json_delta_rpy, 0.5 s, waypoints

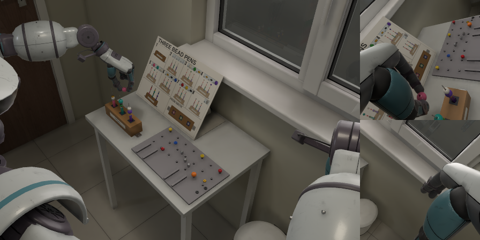R 594 -582 1175, -1 0 -100, 100 0 -1, 119, tips 21 -14 152, 30 130 154, 6 130 155. L 765 302 917, 3 -4 -100, -53 84 -5, 5, tips 22 -40 153, 24 -75 155, 9 -55 79. Base. Camera -16 -640 1823, 57 47 -67, 64 -77 0

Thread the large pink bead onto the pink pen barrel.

{"right": {"position": {"x": -0.2, "y": -0.1, "z": 0.3}, "rotation": {"roll": -0.1, "pitch": 0.1, "yaw": 0.0}}, "left": {"position": {"x": 5.2, "y": 88.9, "z": -4.5}, "rotation": {"roll": 0.4, "pitch": 0.3, "yaw": 1.1}, "grip": 0.00, "thumb": {"thumb_x": 0.9, "thumb_y": -7.4, "thumb_z": -1.8}, "index": {"index_x": 1.7, "index_y": 7.8, "index_z": -2.6}, "middle": {"middle_x": 0.0, "middle_y": 0.8, "middle_z": 0.6}}, "base": {"forward": -0.1, "left": 0.0, "turn_left": 0.0}}
